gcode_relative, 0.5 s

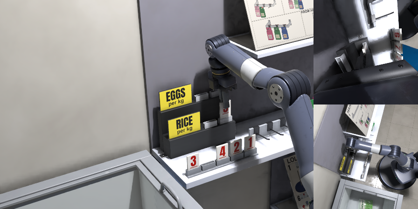R 491 -317 147, -7 -9 -99, -79 61 0, 5. Base. Camera -35 1196 914, 42 -80 -43, -90 -44 -7

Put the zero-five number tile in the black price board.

G91 G1 X-0.1 Y0.1 Z-9.2 A0.0 B0.0 C0.0 S21.7
